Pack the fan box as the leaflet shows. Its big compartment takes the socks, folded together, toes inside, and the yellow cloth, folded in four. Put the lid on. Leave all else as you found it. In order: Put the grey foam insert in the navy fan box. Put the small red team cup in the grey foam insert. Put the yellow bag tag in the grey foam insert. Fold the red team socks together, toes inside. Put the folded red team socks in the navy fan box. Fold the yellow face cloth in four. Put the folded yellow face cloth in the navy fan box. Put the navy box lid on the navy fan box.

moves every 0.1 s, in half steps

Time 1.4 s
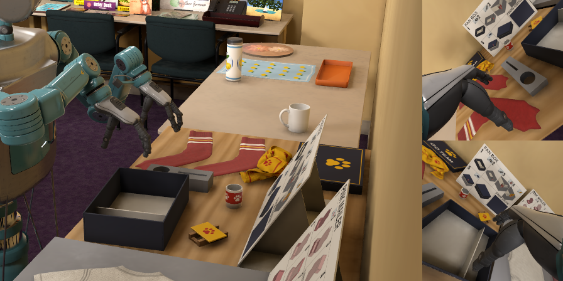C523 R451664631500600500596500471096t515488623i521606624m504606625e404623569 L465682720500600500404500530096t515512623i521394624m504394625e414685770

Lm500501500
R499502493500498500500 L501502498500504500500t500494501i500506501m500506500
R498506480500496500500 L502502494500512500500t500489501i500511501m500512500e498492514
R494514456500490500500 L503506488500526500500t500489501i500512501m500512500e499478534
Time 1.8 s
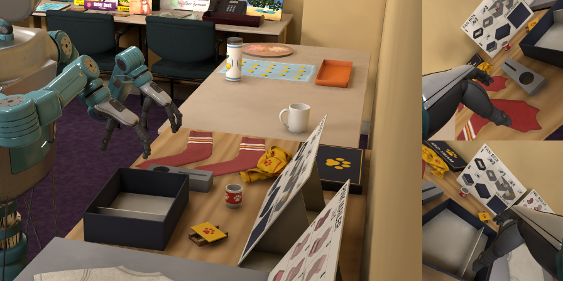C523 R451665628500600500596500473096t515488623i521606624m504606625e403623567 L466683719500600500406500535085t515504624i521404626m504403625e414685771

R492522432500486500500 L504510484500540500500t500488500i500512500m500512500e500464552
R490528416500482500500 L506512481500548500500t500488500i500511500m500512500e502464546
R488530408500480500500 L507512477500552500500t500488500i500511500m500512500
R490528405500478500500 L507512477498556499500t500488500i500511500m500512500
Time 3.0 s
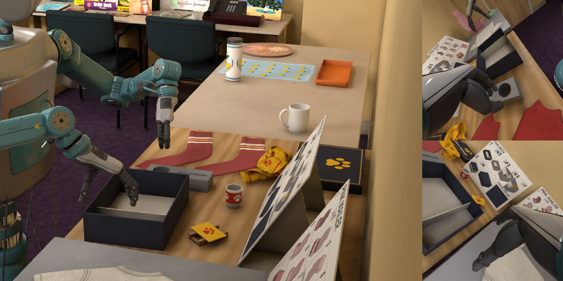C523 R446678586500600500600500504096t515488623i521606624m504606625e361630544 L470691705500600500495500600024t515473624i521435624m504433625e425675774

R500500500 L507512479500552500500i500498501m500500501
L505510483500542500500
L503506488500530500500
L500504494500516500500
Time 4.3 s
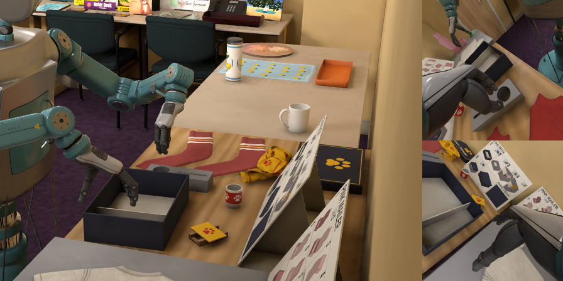C523 R446678586500600500600500504096t515488623i521606624m504606625e361631544 L471693701500600500524500597027t515474625i521432626m504432626e432674767

L500526500
L500544500
L500554500
L500552500
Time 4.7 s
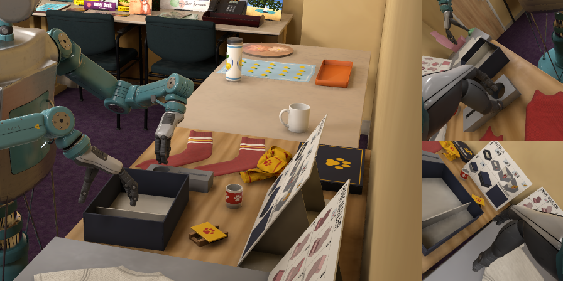C523 R446678586500600500600500504096t515488623i521606624m504606625e361631544 L471703701499600500524501597027t515474625i521432626m504432626e429676767

L500542500
L500528500
L500518500
hold
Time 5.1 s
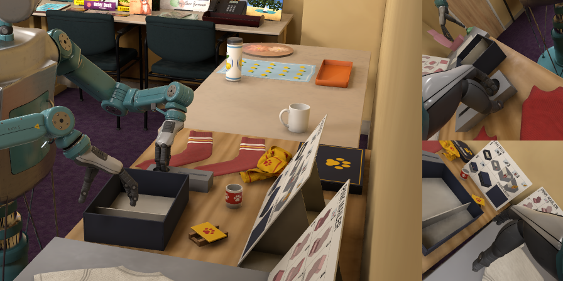C523 R446678586500600500600500504096t515488623i521606624m504606625e361631544 L471708701500600500524500597027t515474625i521432626m504432626e427678767

hold
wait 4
Lt500494500i500506500m500506500
hold
Lt500494500i500506500m500506500
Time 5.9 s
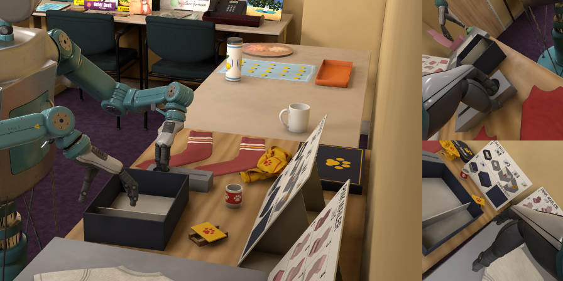C523 R446678586500600500600500504096t515488623i521606624m504606625e361631544 L471708701500600500524500597019t515470625i521436626m504437626e427678767

Lt500495500i500506500m500506500
Lt500495500i500506500m500506500
Lt500495500i500507500m500506500
Lt500495500i500507500m500506500
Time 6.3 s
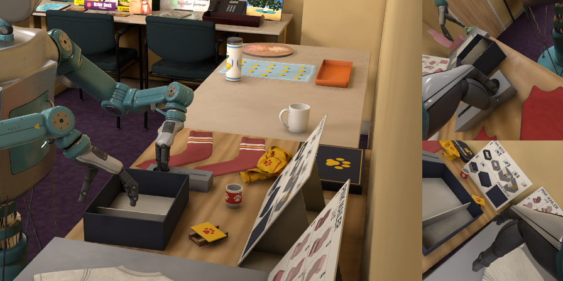C523 R446678586500600500600500504096t515488623i521606624m504606625e361631544 L471708701500600500524500597007t515465625i521443626m504443626e427678767

Lt500498499i500505499m500502499
Lt500493497i500504497m500502498
Lt501487495i499507496m500503497
Lt502483494i499508496m500504497
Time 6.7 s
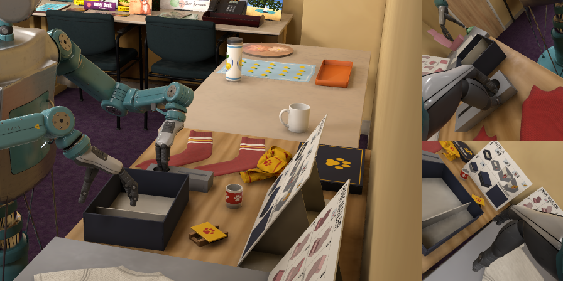C523 R446678586500600500600500504096t515488623i521606624m504606625e361631544 L471708701500600500524500597004t515464624i521445625m504444625e427678767

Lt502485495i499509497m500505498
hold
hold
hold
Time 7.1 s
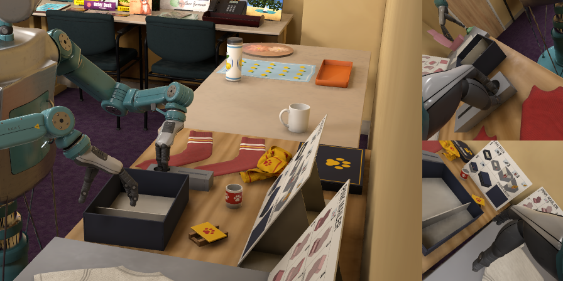C523 R446678586500600500600500504096t515488623i521606624m504606625e361631544 L471708701500600500524500597003t515463624i521445625m504445625e427678767

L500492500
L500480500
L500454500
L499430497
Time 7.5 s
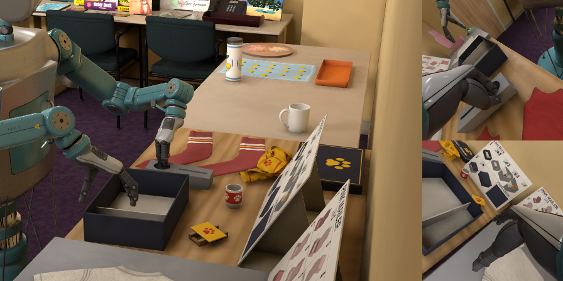C523 R446678586500600500600500504096t515488623i521606624m504606625e361631544 L471703701500600500524500597002t515462624i521445626m504445625e429677767

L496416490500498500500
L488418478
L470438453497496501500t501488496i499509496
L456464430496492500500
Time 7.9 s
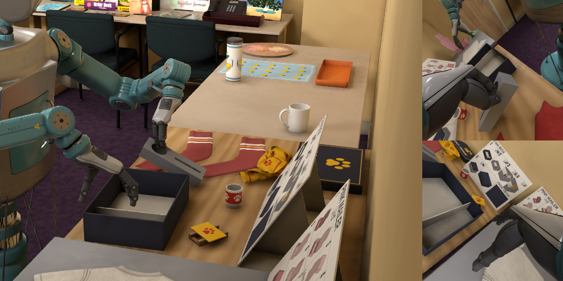C523 R446678586500600500600500504096t515488623i521606624m504606625e361630544 L468687696500600499522501598001t516462624i521445626m504446625e434673765

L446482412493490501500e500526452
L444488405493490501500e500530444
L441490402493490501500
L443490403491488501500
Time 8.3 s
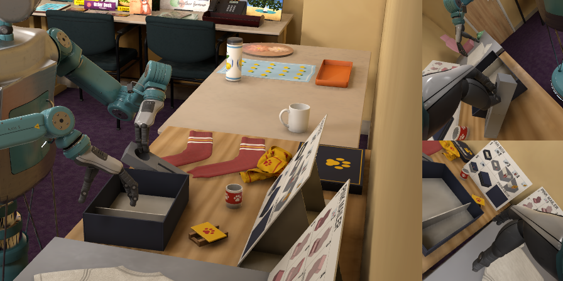C523 R446678586500600500600500504096t515488623i521606624m504606625e361630544 L456684677500600495515505599000t515461624i520444625m504448624e435678753

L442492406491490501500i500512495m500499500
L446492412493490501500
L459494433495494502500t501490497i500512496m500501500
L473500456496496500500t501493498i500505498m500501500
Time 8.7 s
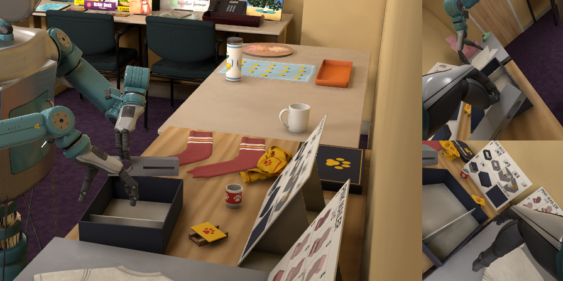C523 R446678586500600500600500504096t515488623i521606624m504606625e361630544 L445682659499600491508509599000t515457622i521449624m504448624e435681741

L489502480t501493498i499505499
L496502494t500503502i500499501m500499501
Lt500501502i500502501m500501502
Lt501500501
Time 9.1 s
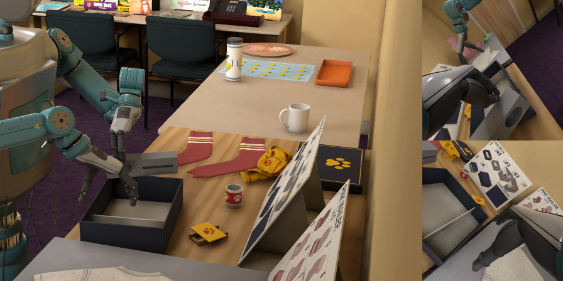C523 R446678586500600500600500504096t515488623i521606624m504606625e361630544 L444682657500599489507511599000t514458624i521447626m504448625e435682739

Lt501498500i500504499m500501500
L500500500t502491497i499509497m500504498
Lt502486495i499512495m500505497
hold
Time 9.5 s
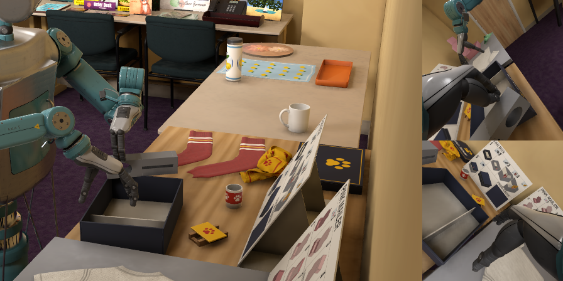C523 R446678586500600500600500504096t515488623i521606624m504606625e361630544 L444681656500599489507511599000t514456624i522449626m504450625e435681738

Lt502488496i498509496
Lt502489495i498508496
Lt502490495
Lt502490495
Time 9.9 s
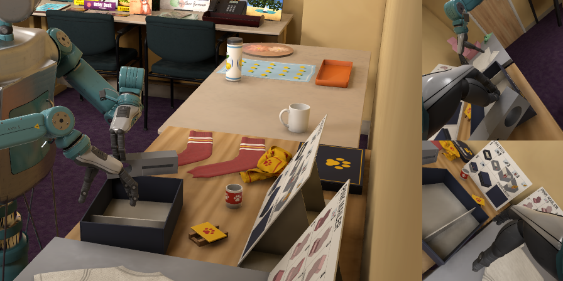C523 R446678586500600500600500504096t515488623i521606624m504606625e361630544 L443681656500599489507511599000t514455623i522449625m503450625e435681738

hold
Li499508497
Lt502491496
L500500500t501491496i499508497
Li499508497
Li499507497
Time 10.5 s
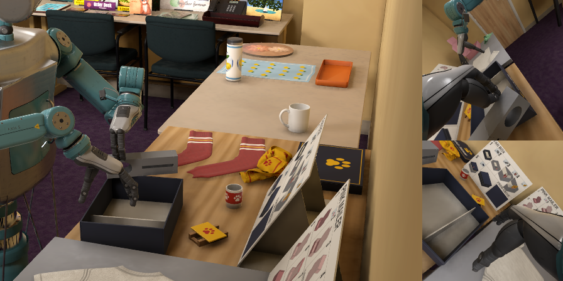C523 R446678586500600500600500504096t515488623i521606624m504606625e361630544 L443681656500599489507511599000t514455622i523450625m504451624e435681738

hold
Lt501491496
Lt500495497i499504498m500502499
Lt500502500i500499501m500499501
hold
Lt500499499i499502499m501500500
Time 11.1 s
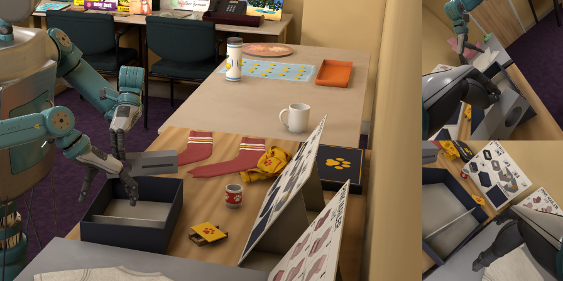C523 R446678586500600500600500504096t515488623i521606624m504606625e361630544 L443681656500599489507511599000t514457622i523448626m503450625e435681738

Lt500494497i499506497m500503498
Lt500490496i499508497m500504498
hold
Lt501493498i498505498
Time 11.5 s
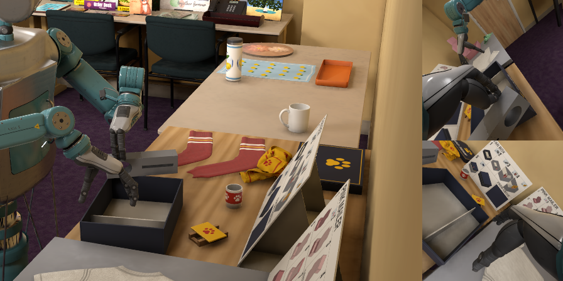C523 R446678586500600500600500504096t515488623i521606624m504606625e361630544 L443681656500599489507511599000t514455621i524451625m503451625e435681738

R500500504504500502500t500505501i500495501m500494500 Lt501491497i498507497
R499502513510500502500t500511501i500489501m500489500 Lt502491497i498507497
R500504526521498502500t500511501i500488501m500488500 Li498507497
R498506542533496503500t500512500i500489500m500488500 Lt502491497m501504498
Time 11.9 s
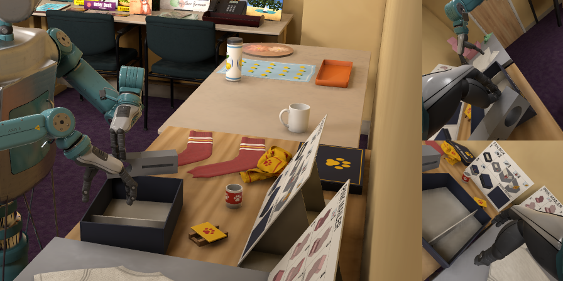C523 R446679590499600507600501505083t515498624i521595626m504596625e361631544 L443681656500599489507511599000t514454621i523451625m503450625e435681738

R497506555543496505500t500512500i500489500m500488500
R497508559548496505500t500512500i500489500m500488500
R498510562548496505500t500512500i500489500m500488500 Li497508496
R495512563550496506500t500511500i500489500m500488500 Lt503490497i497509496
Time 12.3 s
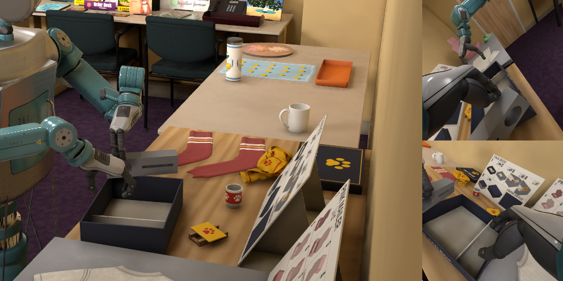C523 R445680603495592539600502509054t515512625i521581626m504581625e361634545 L443681656500599489507511599000t514454622i523450625m503450625e435681738

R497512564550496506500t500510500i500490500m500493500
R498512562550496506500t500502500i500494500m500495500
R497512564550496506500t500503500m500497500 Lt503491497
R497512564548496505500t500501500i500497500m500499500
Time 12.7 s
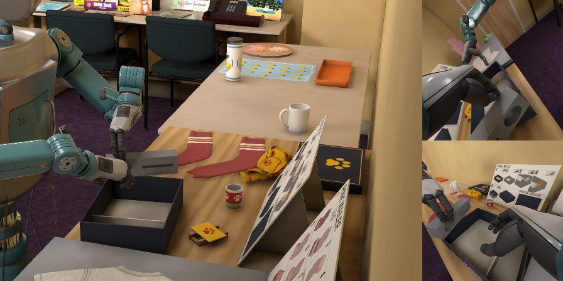C523 R444682618489572568599503513038t515519625i521572626m504573625e362640546 L443681656500599489507511599000t513453622i522449625m503450625e435681738

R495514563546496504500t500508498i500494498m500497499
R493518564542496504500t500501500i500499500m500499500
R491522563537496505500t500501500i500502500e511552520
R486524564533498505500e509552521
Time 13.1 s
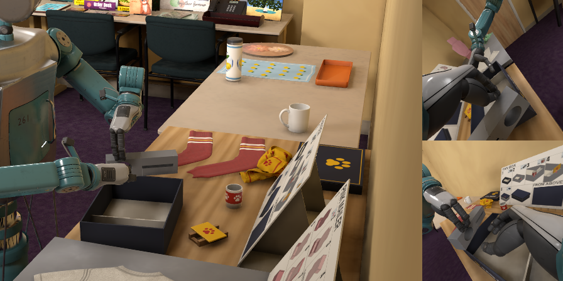C523 R443684632485548586599501516032t515523624i521569625m504571625e365651549 L443681656500599489507511599000t513453622i522449625m503450625e435681738

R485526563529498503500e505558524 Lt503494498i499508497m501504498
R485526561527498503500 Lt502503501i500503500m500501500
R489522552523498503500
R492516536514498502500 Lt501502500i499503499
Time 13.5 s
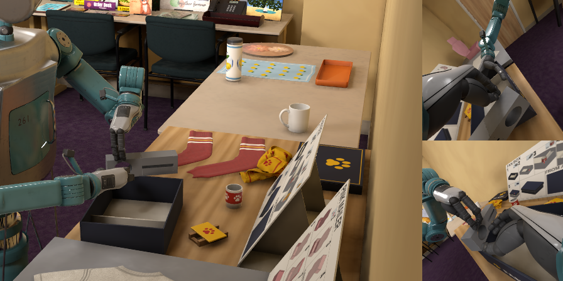C523 R440689644483530594598501518033t515523624i521571625m504571625e365663555 L443681656500599489507511599000t514454623i522448626m503449626e436681738

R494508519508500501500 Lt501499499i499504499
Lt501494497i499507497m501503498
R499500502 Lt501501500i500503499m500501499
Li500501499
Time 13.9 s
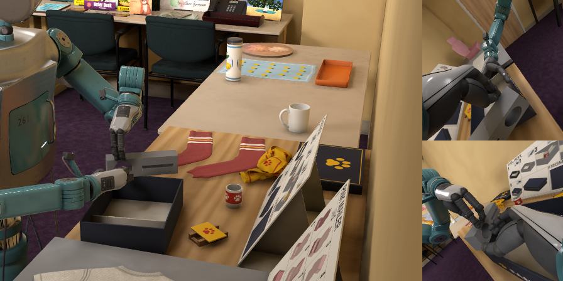C523 R439689647483527595598500518033t515523624i521571625m504571625e365666556 L443681656500599489507511599000t513454622i523450626m504449625e436681738

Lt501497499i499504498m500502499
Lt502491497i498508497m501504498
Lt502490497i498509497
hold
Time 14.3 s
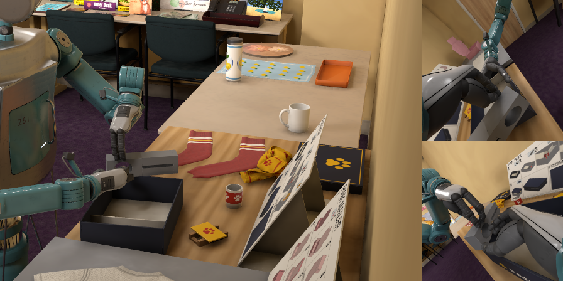C523 R439689647483527595598500518033t515523624i521571625m504571625e365666556 L443681656500599489507511599000t513453622i522450626m504450625e436681738

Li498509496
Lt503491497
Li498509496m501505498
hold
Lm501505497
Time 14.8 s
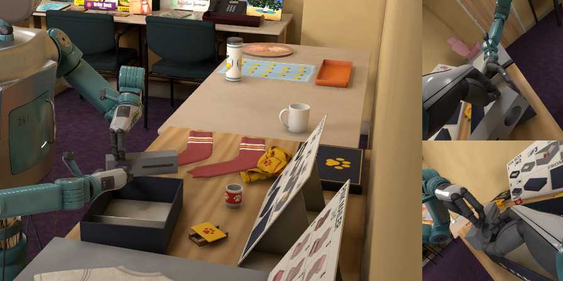C523 R439689647483527595598500518033t515523624i521571625m504571625e365666556 L443681656500599489507511599000t513453622i522450625m504449626e436681738

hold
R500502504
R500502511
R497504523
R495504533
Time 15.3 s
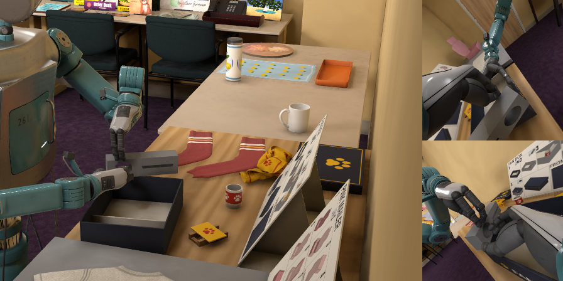C523 R439690649483527595598500518033t515523624i521571625m504571625e366666557 L443681656500599489507511599000t513453622i522450625m504449625e436681738

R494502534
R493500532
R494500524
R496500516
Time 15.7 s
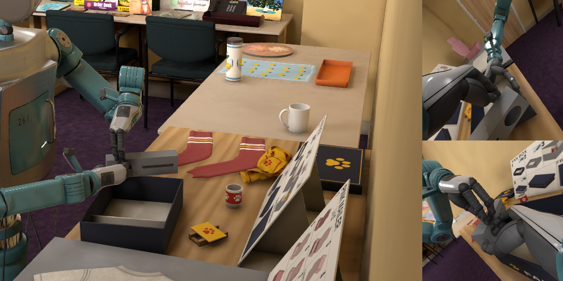C523 R437690656483527595598500518033t515523624i521571625m504571625e369666558 L443681656500599489507511599000t513453622i522450625m504449625e436681738

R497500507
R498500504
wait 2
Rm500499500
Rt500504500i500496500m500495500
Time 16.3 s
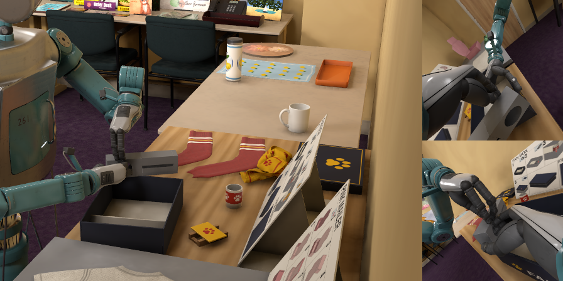C523 R437690657483527595598500518033t515523624i521571625m504571625e370666558 L443681656500599489507511599000t513453622i522450625m504449625e436681738

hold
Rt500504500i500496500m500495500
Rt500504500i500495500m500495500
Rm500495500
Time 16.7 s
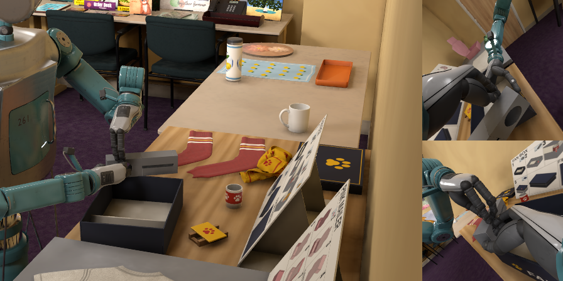C523 R437690657483527595598500518023t515528624i521566625m504565625e370666558 L443681656500599489507511599000t513453622i522450625m504449625e436681738

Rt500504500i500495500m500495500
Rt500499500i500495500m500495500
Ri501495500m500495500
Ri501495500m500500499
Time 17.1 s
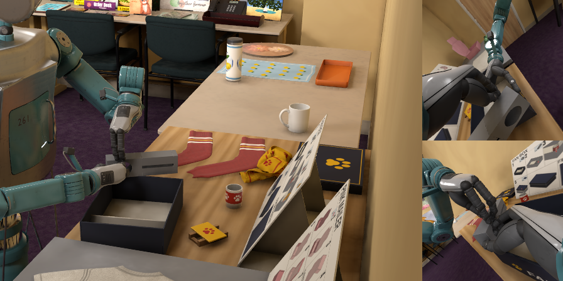C523 R437690657483527595598500518017t515528624i521561626m504560626e370666558 L443681656500599489507511599000t513453622i522450625m504449625e436681738

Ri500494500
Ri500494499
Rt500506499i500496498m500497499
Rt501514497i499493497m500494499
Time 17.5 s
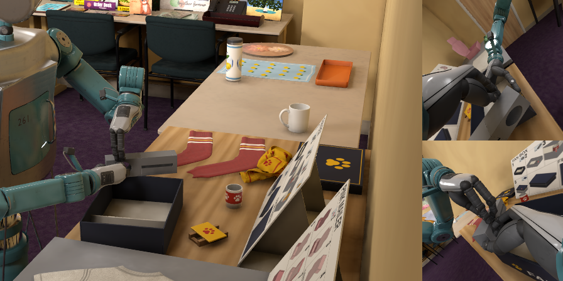C523 R437690657483527595598501518017t515527624i521558626m504560625e370666558 L443681656500599489507511599000t513453622i522449625m504449625e436681738

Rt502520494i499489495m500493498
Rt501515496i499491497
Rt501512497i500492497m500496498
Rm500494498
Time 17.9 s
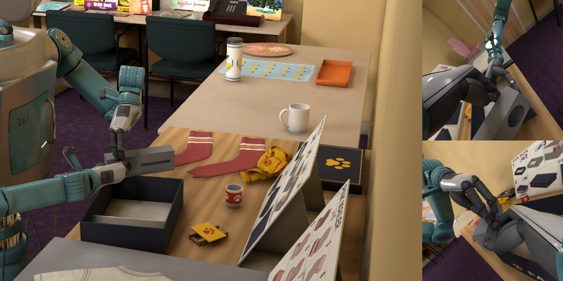C523 R437690657483527595598500518014t515530624i521558625m504560625e370666558 L443681656500599489507511599000t513452622i522449626m504449626e436681738

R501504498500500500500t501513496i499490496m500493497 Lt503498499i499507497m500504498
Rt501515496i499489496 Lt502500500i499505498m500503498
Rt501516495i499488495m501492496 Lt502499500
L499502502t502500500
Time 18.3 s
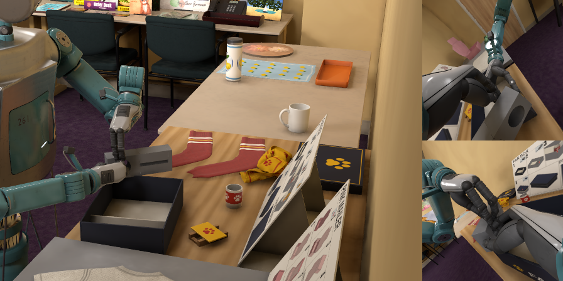C523 R437689657482526595598500518012t516531624i521558625m504559625e370667558 L443680656500599489507511599000t513452622i522448626m504448625e436681738

Rt500515495 L501492503t502506502i499499500m500497500
L501478503t502517503i500489501m500489500
L503456508t502521503i500485500m500485500
L509444519t501518502i500485500
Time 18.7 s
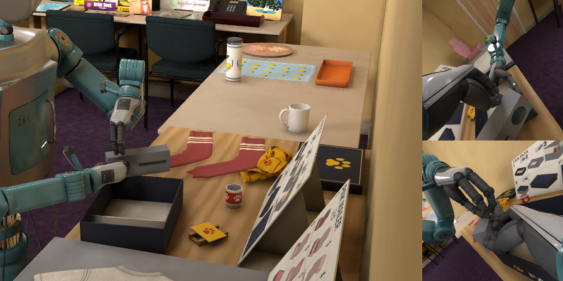C523 R437689657483526595598500518012t517531624i521557625m505559625e370667558 L444674658500599489507511599017t515468625i522437626m504436625e438679737

L521448543503498499500i499493499
L526464556504496500500e520468541
Re491512507 L518482540e512478533
Re482526512 L507494514
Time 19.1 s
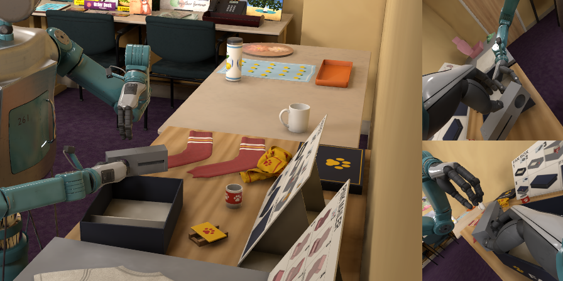C523 R437689657483526595598500518011t517532623i521557625m505559625e369667559 L448668666500600491505509599027t515474625i521433625m504432626e442673742

Re477536519
Re474540522
Rt497513496i499489496m500492497e471544527
Re472546532
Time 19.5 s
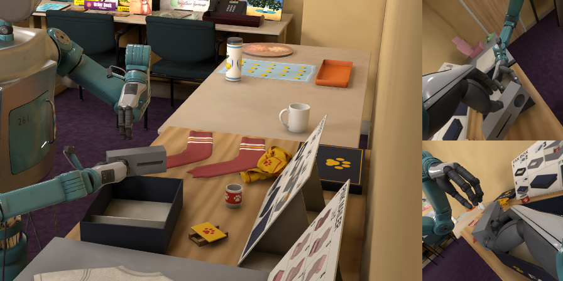C523 R437689657483526595598500518010t517532623i521557625m505558625e365675563 L448668666500600491505509599027t515474625i521433625m504432626e442673742

Re469546537 L500500500
R496508500e480532528 L514494530502498501500e504484532
R497504501497500501500e491514511 L532484570504496500500e505474565
R498492504492500499500 L544480596506496500500e505458591
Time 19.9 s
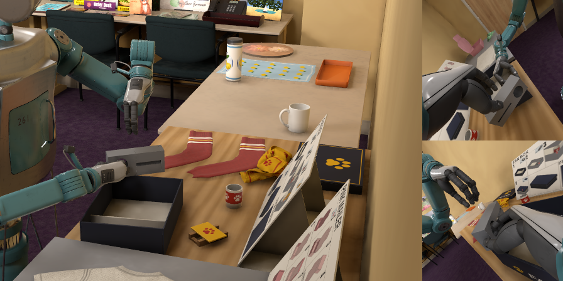C523 R437689657483527595598500518010t516532623i521557625m504558625e361681568 L452666675500600493503507600027t515474625i521433625m504432626e443671749

R500476506486500496500 L546478602506496500500e498454594
R502462512479500493500i500491497 L546476602506496500500
R505458519473500493500t499513496i500492497m500494497 L545478601506494500500
R512470524464502492500t499514496i500491497 L545492599506494500500e476458583
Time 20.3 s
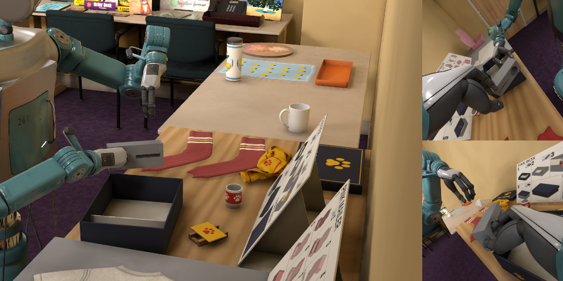C523 R438682660484543589598499518010t515532623i521556625m504557624e367676565 L462661697500600497500503600027t515474625i521433625m504432626e441662767

R518484529459502489500 L545506599506492500500e465462583
R522492531457504489500 L544524596504488500500
R521494533456504486500 L541542593502486501500
R521498533456502486500t499510497i499494498 L539554588502484501500
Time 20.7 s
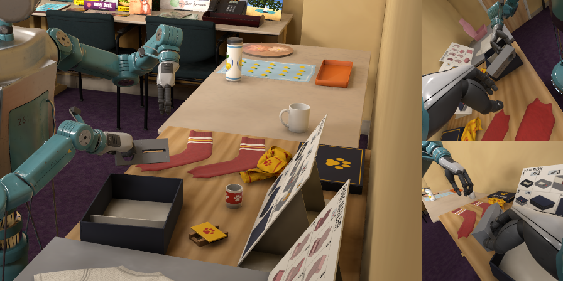C523 R442682666491570571599495517009t515532624i522556625m504557624e380675570 L471668717500600499491501600027t515474625i521433625m504432626e432658783

R521498533455502488500t498509498i499495498m500495498 L539554583502484501500
R521498533455504488500 L531544567501488498500
R520498534455504488500t499510497 L521530548501492498500
R518500534455502488500 L512516524
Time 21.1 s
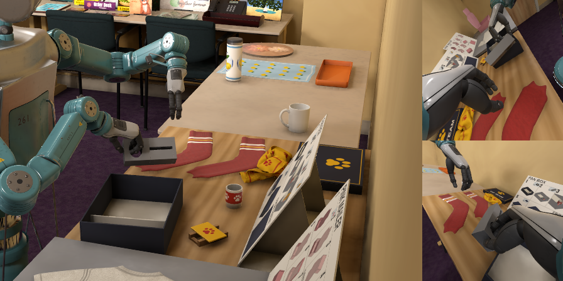C523 R447682672499589545598492516010t515532624i521556625m504557625e396671581 L477676729500600500484500599027t515474625i521433625m504432626e423657790

R518502534455502488500m501495497 L505506509
R517508533455502488500t499508497
R514514530457502489500t499510497
R510524522461502490500t499512496i499493497m500494497
